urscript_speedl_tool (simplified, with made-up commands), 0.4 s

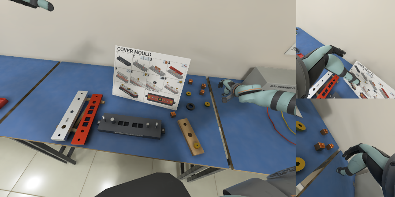R 430 498 477, 17 93 32, -7 -31 95, 36, tips 13 15 104, 20 63 105, 6 64 106. L -207 71 290, 61 52 60, 73 -7 -68, 81, tips 13 10 103, 18 -89 104, 3 -89 105. Base. Head -16 45. Camera 582, 2 77 63, 100 -3 0

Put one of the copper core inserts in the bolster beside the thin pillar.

right: speedl(in_tool([0.095, 0.152, 0.014, 0.46, 0.21, 0.50]), a=5)
right: rq_move(141)
right: set_thumb([0.000, 0.000, 0.000])
right: set_index([0.000, 0.000, 0.000])
right: set_middle([0.000, 0.000, 0.000])
left: speedl(in_tool([0.000, 0.000, 0.000, 0.00, 0.00, 0.00]), a=5)
left: rq_move(0)
left: set_thumb([0.000, 0.000, 0.000])
left: set_index([0.000, 0.000, 0.000])
left: set_middle([0.000, 0.000, 0.000])
set_base([0.000, 0.000, 0.000])
set_head([0.00, 0.00])
